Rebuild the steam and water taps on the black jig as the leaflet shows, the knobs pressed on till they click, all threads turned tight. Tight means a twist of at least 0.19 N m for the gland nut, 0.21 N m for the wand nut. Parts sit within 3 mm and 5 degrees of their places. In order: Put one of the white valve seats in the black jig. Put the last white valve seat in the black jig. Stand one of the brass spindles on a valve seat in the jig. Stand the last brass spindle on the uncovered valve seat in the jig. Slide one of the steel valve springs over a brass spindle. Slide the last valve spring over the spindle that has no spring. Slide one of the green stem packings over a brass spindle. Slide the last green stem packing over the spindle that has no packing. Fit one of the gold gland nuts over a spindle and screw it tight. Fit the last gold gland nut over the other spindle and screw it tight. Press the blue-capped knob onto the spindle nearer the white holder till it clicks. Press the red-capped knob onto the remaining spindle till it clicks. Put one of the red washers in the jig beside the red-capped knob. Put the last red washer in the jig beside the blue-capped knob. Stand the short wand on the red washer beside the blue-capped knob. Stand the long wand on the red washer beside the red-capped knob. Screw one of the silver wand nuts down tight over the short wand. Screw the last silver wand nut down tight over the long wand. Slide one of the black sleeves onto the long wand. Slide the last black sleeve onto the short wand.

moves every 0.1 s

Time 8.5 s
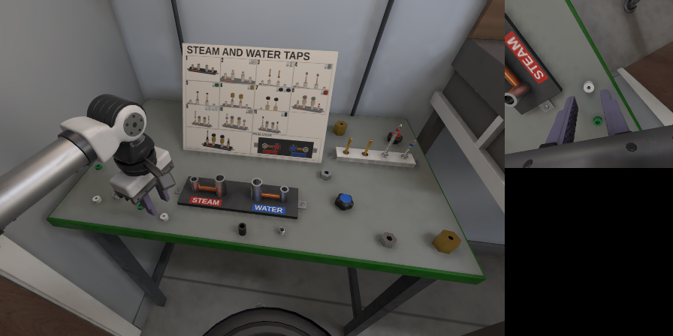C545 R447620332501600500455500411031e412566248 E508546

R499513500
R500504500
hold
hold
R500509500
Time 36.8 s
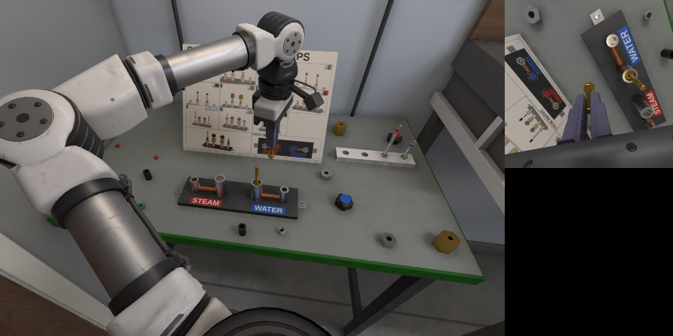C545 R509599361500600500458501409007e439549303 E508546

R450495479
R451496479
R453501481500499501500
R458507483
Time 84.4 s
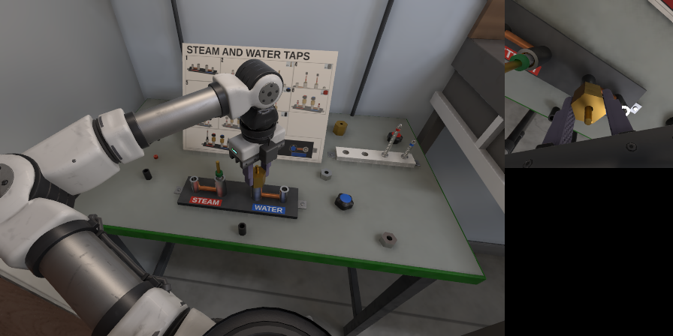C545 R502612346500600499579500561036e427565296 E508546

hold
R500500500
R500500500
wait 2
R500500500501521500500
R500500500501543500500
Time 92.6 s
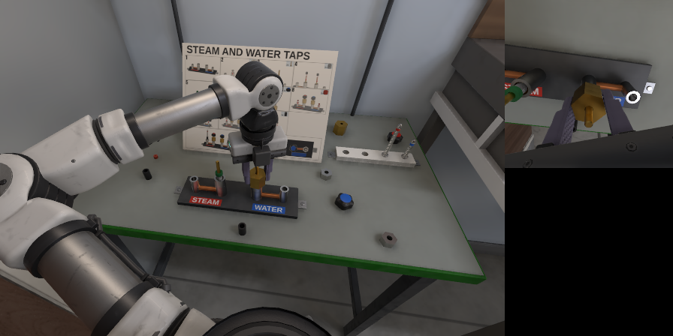C545 R502613346500600500599500511036e427564295 E508546

R500500500500555500500
R500500500500555500500
R500500500500555500500e500499500
R500500500500554500500
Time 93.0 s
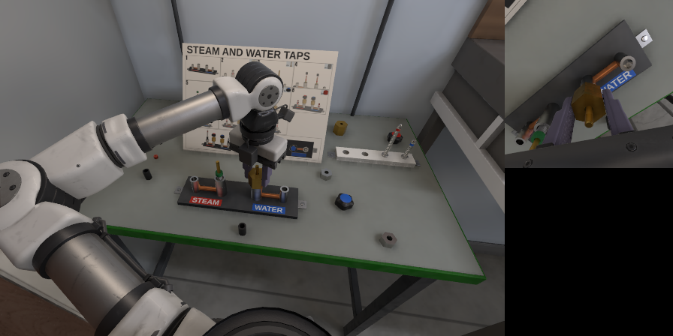C545 R502613346500600499577500436036e427568297 E508546

R500500500500554500500
R500500500500555500500e500497499
R500500500500555500500e500493498
R500500500500555500500
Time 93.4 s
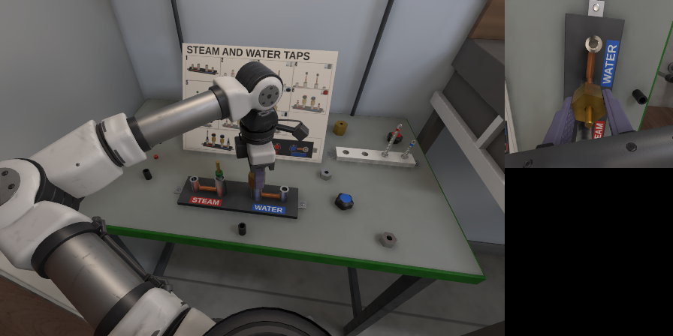C545 R502613346500600499507499400036e427567297 E508546

R500500500500555500500e500500500
R500500500500555500500e500495499
R500500500500555500500
R500500500500555500500e499507501
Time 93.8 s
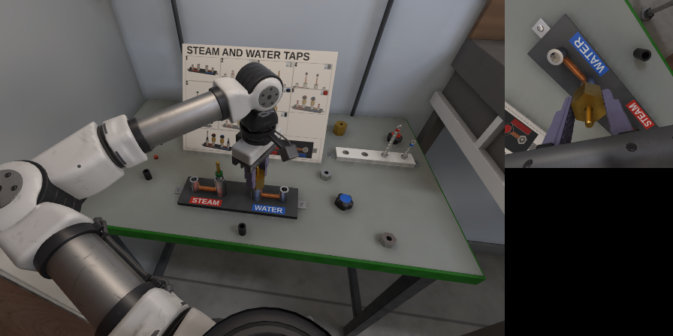C545 R502613346500600499433499426036e427568297 E508546

R500500500500555500500e500497499
R500500500500555500500
R500500500500555500500e500500500
R500500500500555500500e500493498
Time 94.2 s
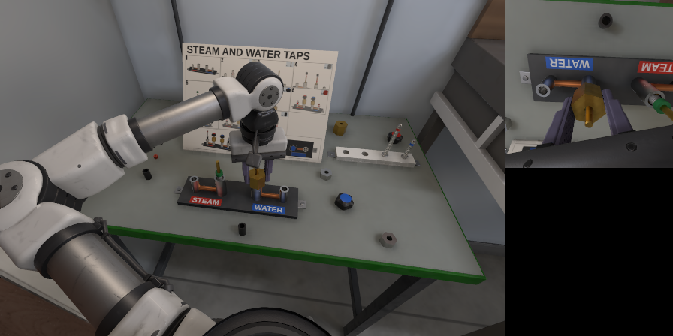C545 R502613346500600499400500498036e427569297 E508546

R500500500500555500500
R500500500500551500500
R500500500500532500500
R500500500500512500500
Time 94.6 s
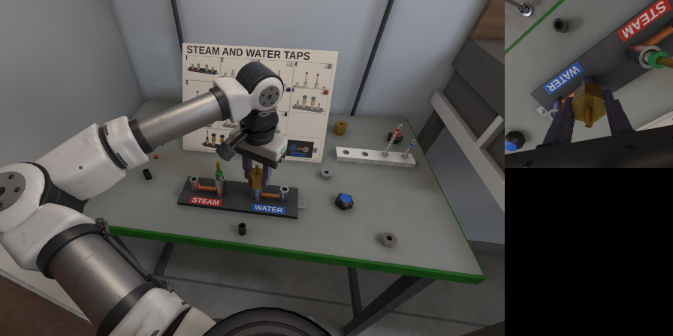C545 R502613346500600500415500553036e427570297 E508546

hold
hold
R500500500500500500511
hold
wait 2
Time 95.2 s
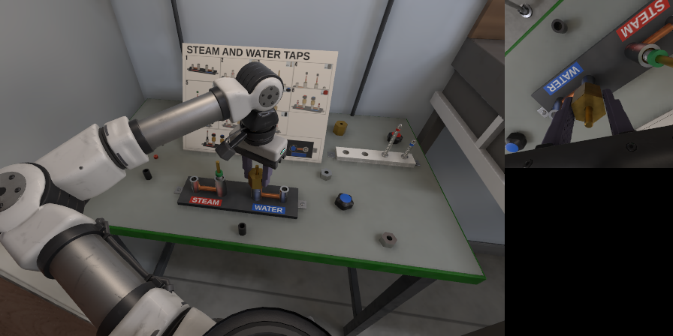C545 R502613346500600500416500554045e427570297 E508546

hold
hold
R500500500500496500500
R500500500500477500500
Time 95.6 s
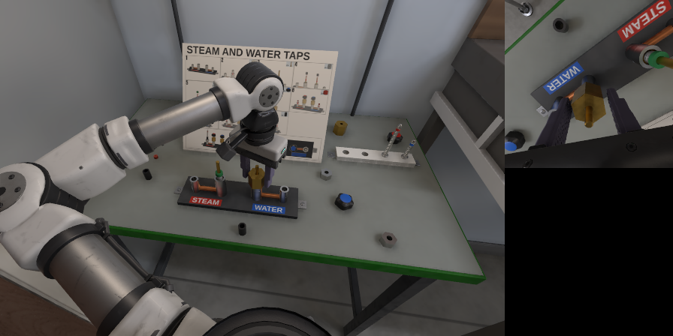C545 R502613346500600500413500549047e427570297 E508546

R500500500500456500500
R500500500500446500500
R500500500500444500500e500483495
R500500500500443500500
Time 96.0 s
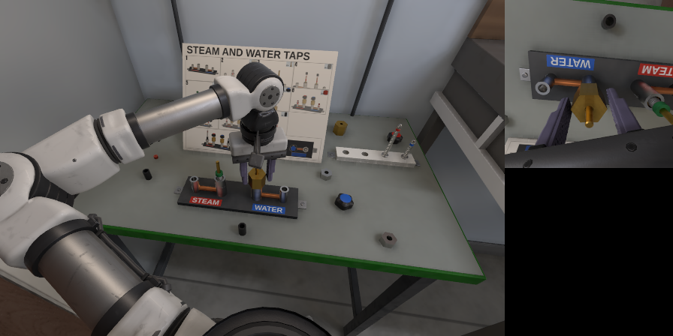C545 R502613346499600499404499473047e427564296 E508546

R500500500500443500500
R500500500500444499500
R500500500500444499500
R500500499500443500500e503478493
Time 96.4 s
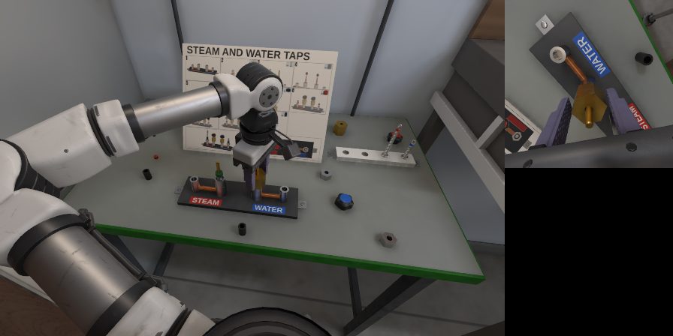C545 R502614346500600499456499410047e428557294 E508546

R500499500500443500500e504481495
R500499500500443500500e501496499
R500500500500444500500
R500501500500444500500e500503501
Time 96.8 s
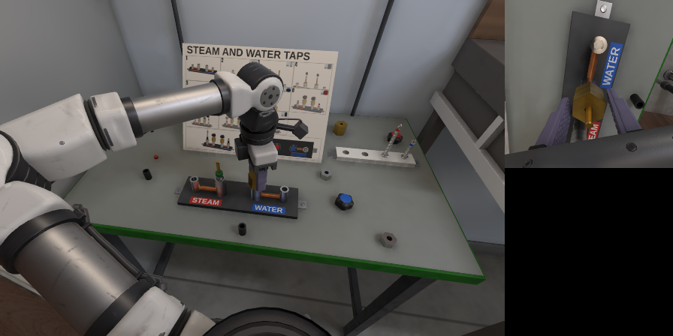C546 R502613346500600499537499407047e429552292 E508546

R500500500501443500500e500501500
R501500500501443500500e499502500
R500500500500444500500e500500500
R500500500500444500500e501498500
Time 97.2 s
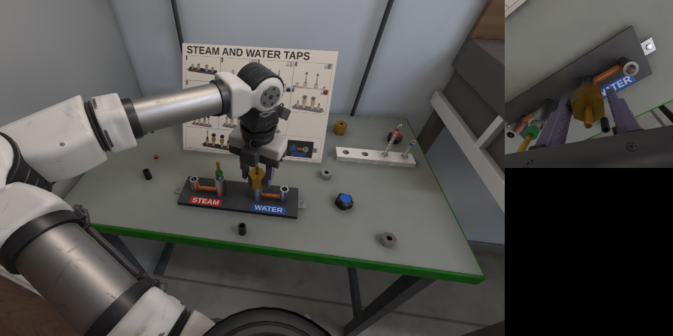C545 R502613346500600500594500465047e429553292 E508546

R500500500500443500500e500502501
R500500500500443500500
R500500500500443500500e499503501
R500500500500443500500
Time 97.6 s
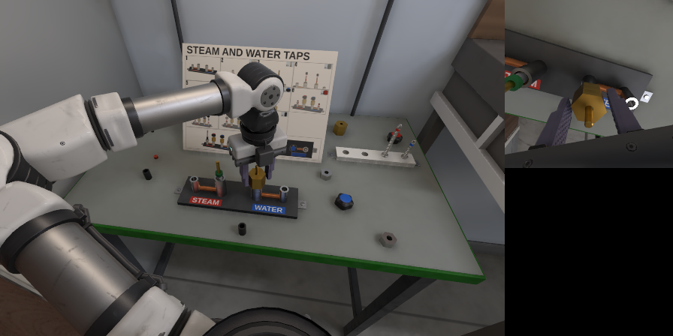C545 R502613346500600500589501546047e429552292 E508546

R500500500500444500500e501496499
R500500500500444500500e500501500
R500500500500445500500
R500500501500454500500e503490498
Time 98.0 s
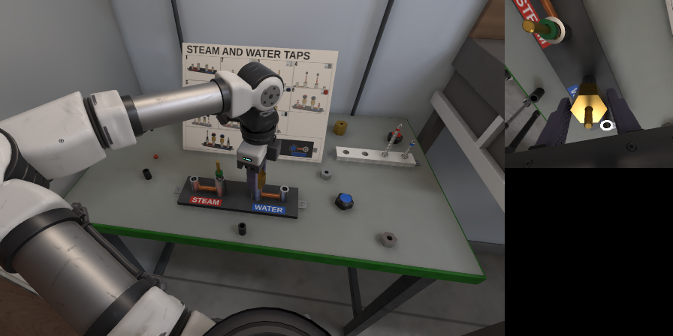C546 R502613346500600499528501596047e430551292 E508546

R500499500500466500500e500497499
R500500500500481500500
hold
R500500500
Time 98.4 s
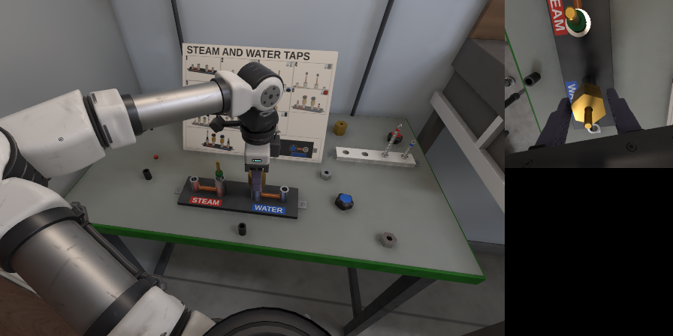C545 R502613346500600499505501600047e430550292 E508546

R500500499500500500482
R500500500
hold
hold
